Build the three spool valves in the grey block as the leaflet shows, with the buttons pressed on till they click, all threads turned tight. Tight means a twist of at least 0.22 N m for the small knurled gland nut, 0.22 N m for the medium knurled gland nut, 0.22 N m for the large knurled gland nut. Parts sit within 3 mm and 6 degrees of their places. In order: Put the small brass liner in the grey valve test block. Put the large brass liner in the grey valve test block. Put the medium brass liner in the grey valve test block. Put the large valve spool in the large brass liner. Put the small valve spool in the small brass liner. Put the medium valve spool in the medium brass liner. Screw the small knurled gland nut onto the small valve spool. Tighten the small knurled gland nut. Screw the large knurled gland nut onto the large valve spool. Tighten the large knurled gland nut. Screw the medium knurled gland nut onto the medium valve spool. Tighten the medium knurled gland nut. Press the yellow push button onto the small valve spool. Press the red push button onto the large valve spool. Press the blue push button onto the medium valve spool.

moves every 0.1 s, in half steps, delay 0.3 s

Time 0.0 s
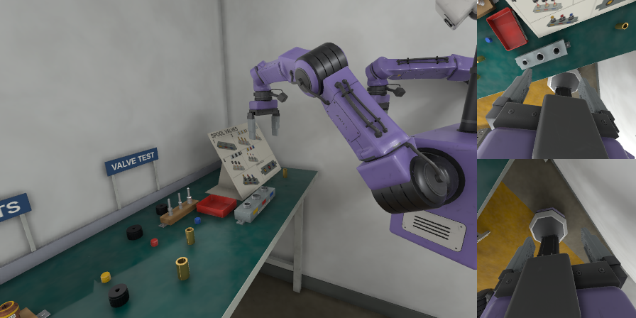C516 R628544477500600500586500551094e710496461 L520543466500600500586500551094e543492385

hold
R493494496
R482488489500498500500e483500510
R460474477500494500500e466502520
R441462464500488500500e445496521
R425448456500482500500e428480506
R416442449500478500500e416468491
R416444449500480500500e416466480
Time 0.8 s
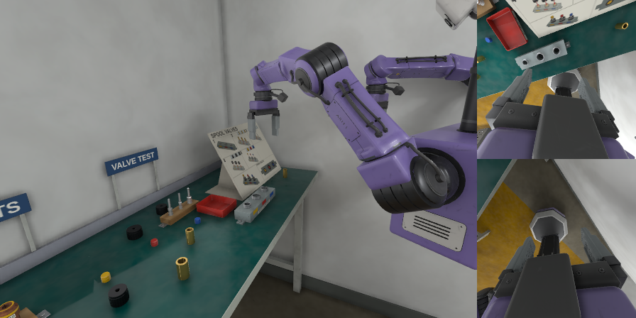C516 R625542475500600500585500552094e707496462 L521543466500600500586500551094e543492385

R425450456500482500500e423472478
R441462466500486502500
R457472474
R475484483
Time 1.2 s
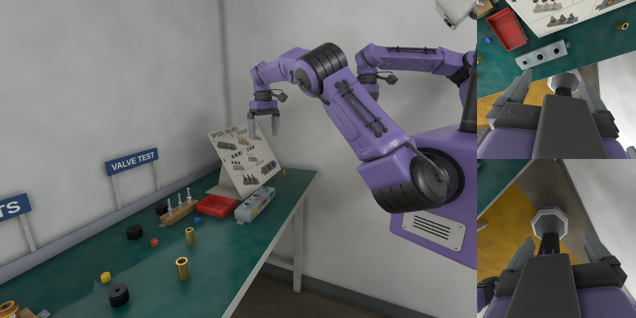C516 R611533467500600500579499562094e693491462 L520543466500600500586500551094e543492385

hold
R497496497500500500500
hold
hold
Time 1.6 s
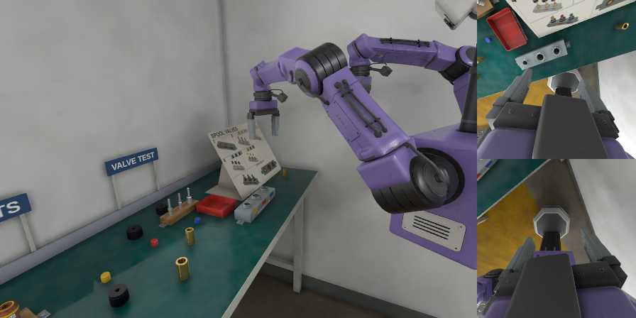C516 R602527462500600500575500566094e685488458 L520543466500600500586500551094e543492385

hold
R500496500 L500496500
R500486500e501486502 L500484500e500484500
R500470500e501470502 L500468500e500468500
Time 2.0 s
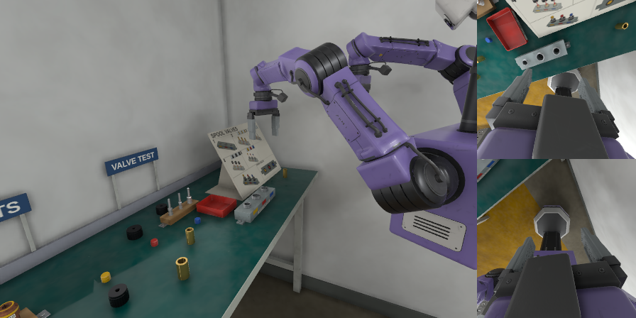C516 R602527462500600500575500566094e684488458 L520543466500600500586500551094e543492385

R500452500e500454502 L500452500e500452500
R500438500e499446498 L500440498e502448500
R500436500e499444496 L500438498e502446500
R500440500e499446496 L500440500e502448500
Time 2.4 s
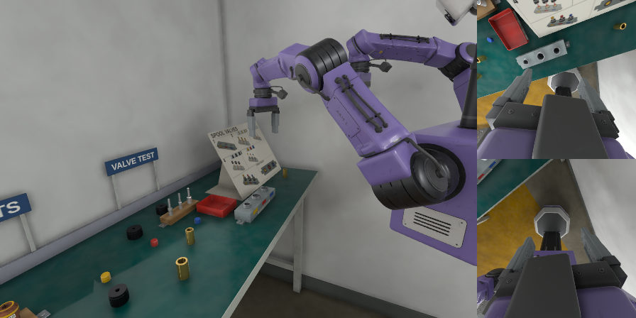C516 R602523462500600500575500566094e684486458 L520540466500600500586500551094e544490385

R500448498e500448498 L500446500e500450500
R500450500e502450500 L500450500e500450500
R500450500e502450500 L500450500e500450500
R502450500e502450500 L500450500e500450500
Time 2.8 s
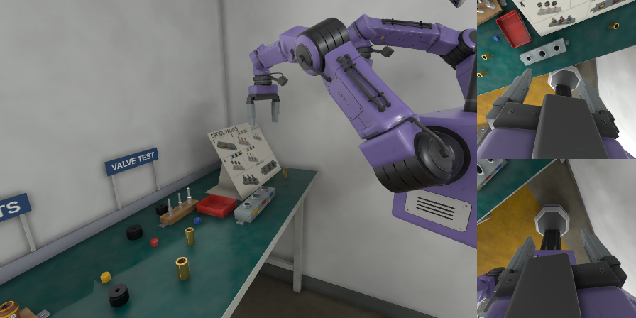C516 R602512462500600500575500566094e684477458 L520529466500600500586500551094e544481385

R502450500e502450500 L500450500e500450500
R500452500e501450502 L502452500e500450500
R500458500e501452504 L500458500e498450500
R500472500e502462507 L500470500e496458499
